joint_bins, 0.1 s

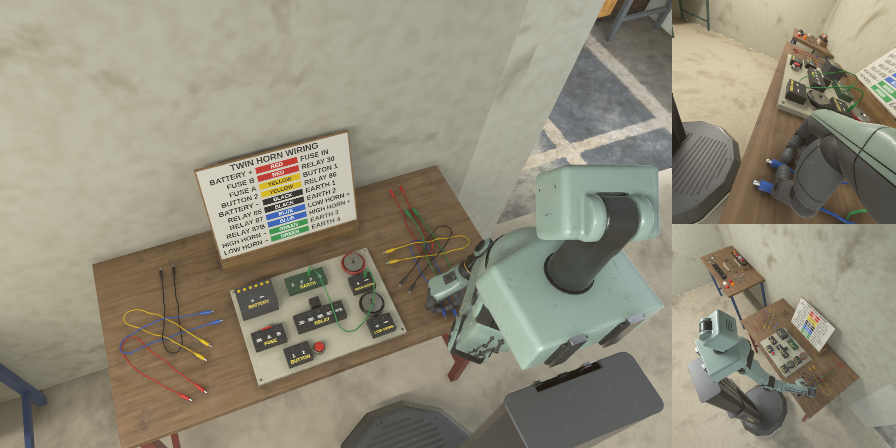R joints 41 8 71 26 -103 -114, 363 -156 3, -19 -1 -98, 22 97 -5, 0, tips 22 42 129, 25 66 131, 8 53 85, -14 48 76. Torso joints 838. Base. Camera -202 447 1574, 52 -21 -83, -34 -94 3

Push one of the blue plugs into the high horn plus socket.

128 128 130 128 127 129 0 128 128 128 128 128 128 128 128 127 128 128 127 128 128 128 128
